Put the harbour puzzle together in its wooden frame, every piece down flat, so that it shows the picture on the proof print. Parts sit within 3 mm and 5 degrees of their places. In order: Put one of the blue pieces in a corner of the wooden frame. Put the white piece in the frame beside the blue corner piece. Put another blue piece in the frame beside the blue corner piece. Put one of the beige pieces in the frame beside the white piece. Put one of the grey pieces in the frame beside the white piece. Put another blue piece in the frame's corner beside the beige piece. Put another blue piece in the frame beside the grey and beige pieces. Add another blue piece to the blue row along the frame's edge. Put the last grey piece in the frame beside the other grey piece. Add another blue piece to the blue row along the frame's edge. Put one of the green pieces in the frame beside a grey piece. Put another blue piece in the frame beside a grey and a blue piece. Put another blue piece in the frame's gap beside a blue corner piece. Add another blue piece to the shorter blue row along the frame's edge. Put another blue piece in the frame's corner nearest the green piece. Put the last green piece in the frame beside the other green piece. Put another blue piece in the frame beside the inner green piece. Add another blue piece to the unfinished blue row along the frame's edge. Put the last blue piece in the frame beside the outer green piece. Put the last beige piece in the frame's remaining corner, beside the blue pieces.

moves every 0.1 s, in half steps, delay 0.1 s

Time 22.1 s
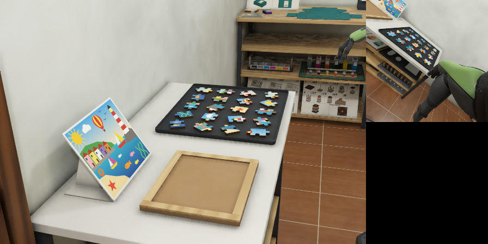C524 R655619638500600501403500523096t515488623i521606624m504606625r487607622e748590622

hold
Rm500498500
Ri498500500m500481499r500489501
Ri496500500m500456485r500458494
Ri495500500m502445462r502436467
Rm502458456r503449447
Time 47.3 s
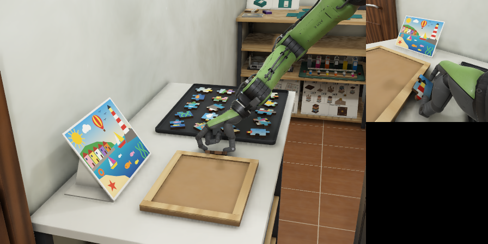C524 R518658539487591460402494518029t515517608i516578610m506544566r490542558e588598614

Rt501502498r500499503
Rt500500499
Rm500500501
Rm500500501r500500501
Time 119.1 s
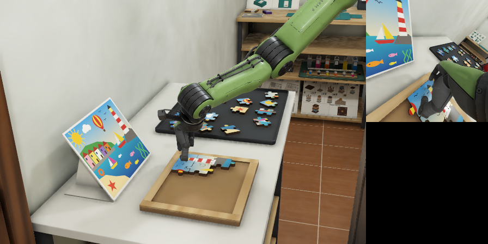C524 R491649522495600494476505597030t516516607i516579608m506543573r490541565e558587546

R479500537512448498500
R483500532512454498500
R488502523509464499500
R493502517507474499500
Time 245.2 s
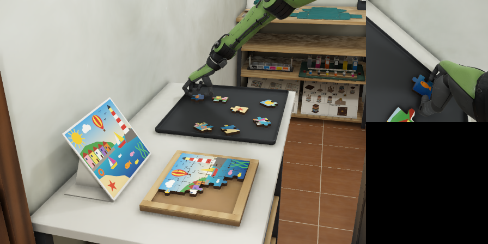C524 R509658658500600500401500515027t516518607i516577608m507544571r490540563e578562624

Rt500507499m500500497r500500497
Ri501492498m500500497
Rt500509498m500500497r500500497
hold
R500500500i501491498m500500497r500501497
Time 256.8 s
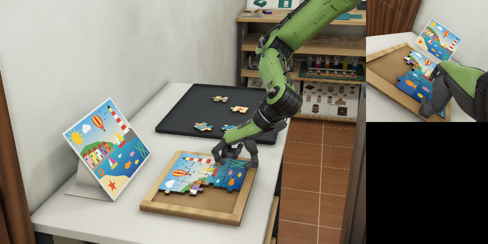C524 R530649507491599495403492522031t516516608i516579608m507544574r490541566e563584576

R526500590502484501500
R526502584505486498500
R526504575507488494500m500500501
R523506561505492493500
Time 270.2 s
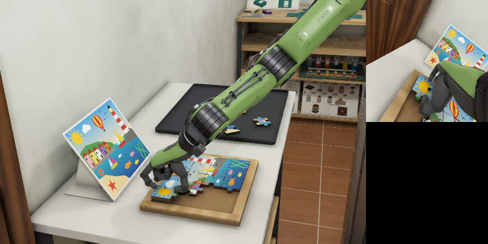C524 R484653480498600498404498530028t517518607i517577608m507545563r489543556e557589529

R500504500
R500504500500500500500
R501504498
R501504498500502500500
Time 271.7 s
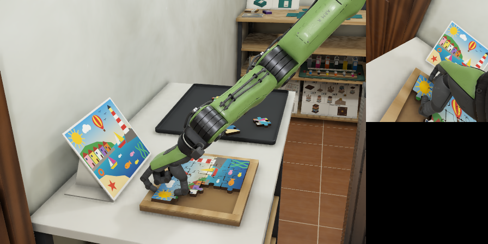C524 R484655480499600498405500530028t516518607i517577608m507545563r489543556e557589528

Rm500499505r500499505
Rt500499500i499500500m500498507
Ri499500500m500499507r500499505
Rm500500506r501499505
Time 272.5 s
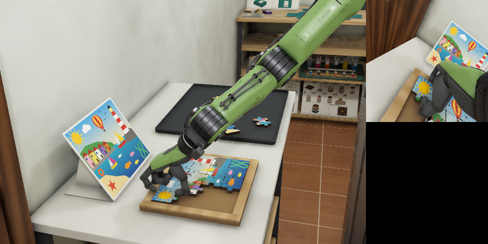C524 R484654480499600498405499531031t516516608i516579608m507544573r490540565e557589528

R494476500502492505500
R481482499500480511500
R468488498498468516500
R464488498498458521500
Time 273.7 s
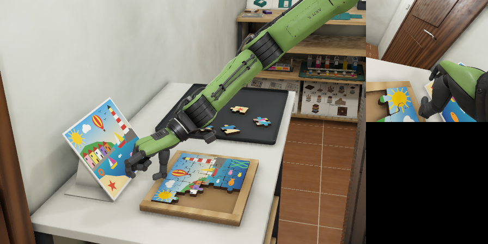C524 R469646486463592484424461447031t516516608i516579608m507543574r490540566e552582558

R514496566507444514500
R524498579508444507500
R529494592509444499500
R532484602513446495500
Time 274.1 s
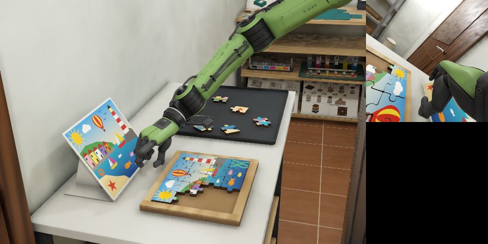C524 R473645501465590474457460419031t516516608i516579608m507543574r490540566e548570570

R533472604517446490500
R536462603521448487500
R536454597522448483500
R537446589525450482500
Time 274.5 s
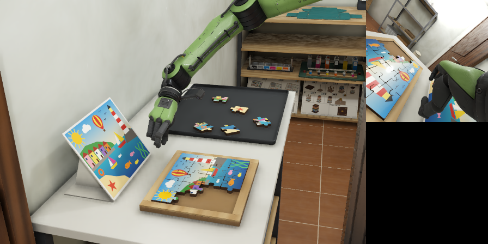C524 R481639524482595476491474404031t516516608i516579608m507543574r490540566e543554574

R536446575525454480500
R536448564524458479500
R533456552520466482500
R526464537517474485500
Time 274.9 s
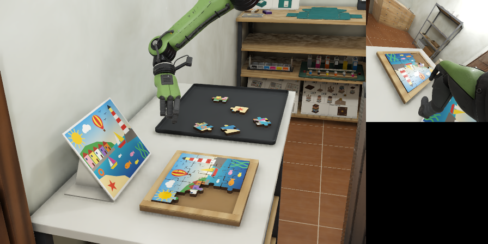C524 R489628540501599490522490403031t516516608i516579608m507543574r490540566e538542570

R517476522513484490500
R507488509507492494500
hold
hold
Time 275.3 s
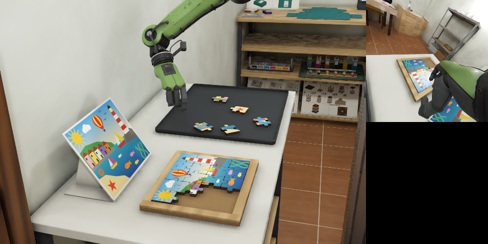C524 R492624545509600498532495405031t516516608i516579608m507543574r490540566e537540567

R502500501
B500500498
R500500500 B500500489
B500500476
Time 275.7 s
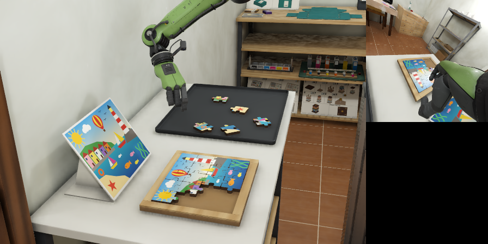C524 R492624547509600498531495405031t516516608i516579608m507543574r490540566e537540569

R500500504 B500500462
B500500451
R500500504498502499500 B500500442
B500500435
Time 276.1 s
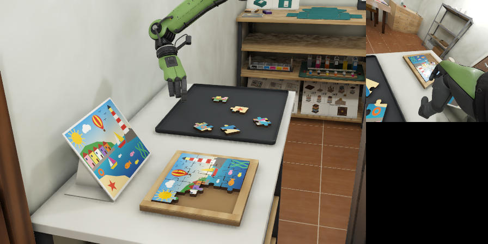C524 R494624571508600496517495402031t516516608i516579608m507543574r490540566e542540587

R502500501500500500500 B500500430
B500500426
B500500425
B500500427
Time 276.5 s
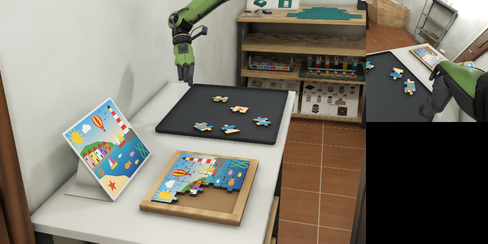C524 R505624608507600494494495400031t516516608i516579608m507543574r490540566e555540612

R500498500 B500500430
B500500434
B500500442
R499500497 B500500452
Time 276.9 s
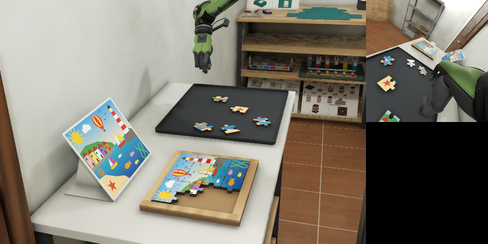C524 R521624639506600493474495403031t516516608i516579608m507543574r490540566e570540633

B500500463
B500500474
R499500497 B500500487
R498500495
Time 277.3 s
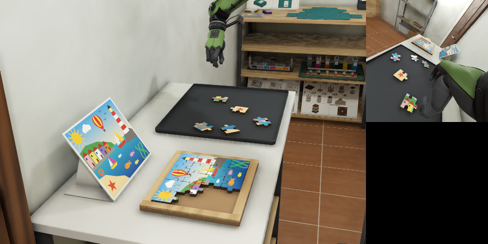C524 R529624650505600492466495406031t516516608i516579608m507543574r490540566e578540639

hold
hold
hold
hold
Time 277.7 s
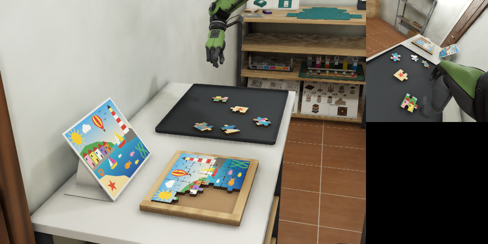C524 R529624649505600492466495406031t516516608i516579608m507543574r490540566e578540640

R500500500
R500508500e500510500
R501524498e500524500
R500538500e500536500
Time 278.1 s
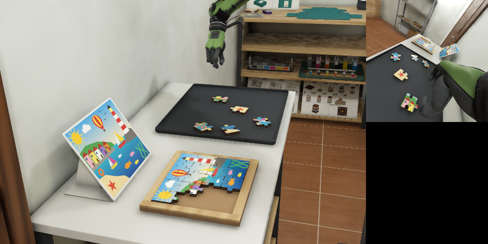C524 R529627649505600493467495406031t516516608i516579608m507543574r490540566e578542640

R499550502e502544501
R499554502e502546501
R500550500e502544501
R498544499e500544500
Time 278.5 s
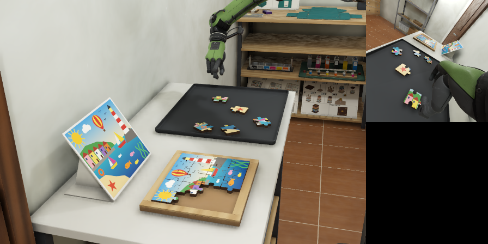C524 R529636649505600493466495406031t516516608i516579608m507543574r490540566e578550640

R498544499e500544500
R497546501e500544500
R499544502e500544500
R499536502e498542499
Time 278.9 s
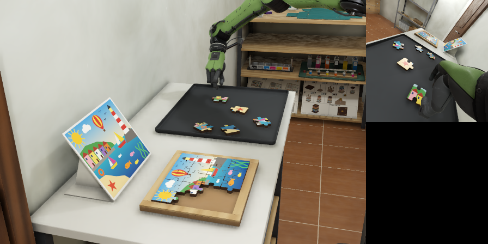C524 R529646649505600493466495406031t516516608i516579608m507543574r490540566e578560640

R500520500e498530499
hold
hold
R501500498
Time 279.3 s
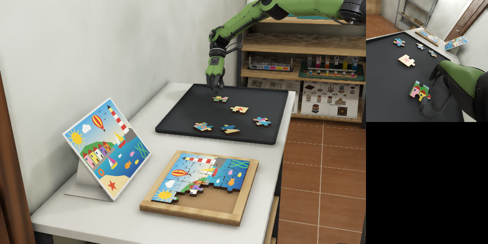C524 R529650649505600492467495406031t516516608i516579608m507543574r490540566e578566640

hold
hold
R500518500505500504500t499498502i499501502
R501532498510498506500
R501532498509498506500t500498501
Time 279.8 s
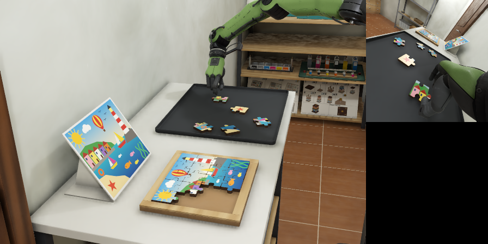C524 R529653649504600495467497406032t515515609i515580609m507543574r490540566e578566640

R499524497507500505500
R501518498505502504500
R502510501
R503504499502500501500
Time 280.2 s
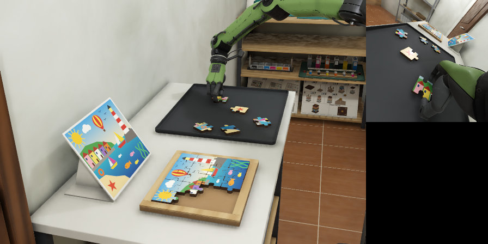C524 R529658649500600500467500406033t515513609i515580610m507543574r490540566e579566641

hold
R498500499
hold
Rt501504497i501496497
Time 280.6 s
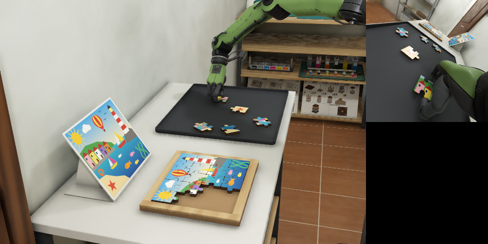C524 R528658649500600500467500406033t516513609i515580610m507543574r490540566e579566640

Rt501505497i501495497
Rt501505498i501496498
Rt500504500i501495500
Rt500503499i501497499
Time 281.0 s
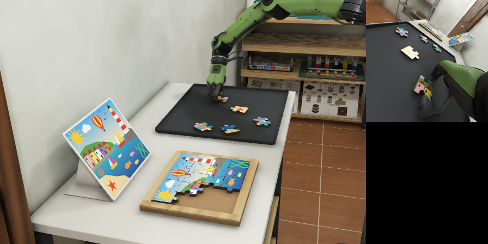C524 R528658649500600500467500406027t517518607i517576608m507543574r490540566e579566640

R500500500t500504499i501496499m500500498r500500498
Ri500496499m500500497r500500497
Rt500505499i500495499m500500497
R500500500i500494499m500500497r500500497
hold
Rt500507498i501493498m500500497r500500497
hold
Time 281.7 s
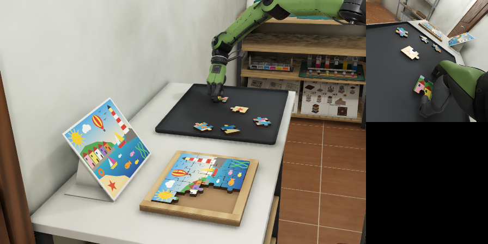C524 R529658649500600500467500406027t517518607i516576608m507544569r490540561e579566640

R498494499498500499500t500509498i501491497m500500497r500501497
R499490497497500497500
R499492497m500500497r500501498
hold
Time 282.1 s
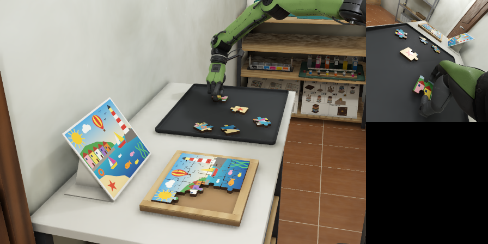C524 R528656649502600499467500406027t517518607i516576608m507544566r490541558e578566640

Rm500501498r500501498
hold
hold
Rm500501499r500501499
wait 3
R501496498
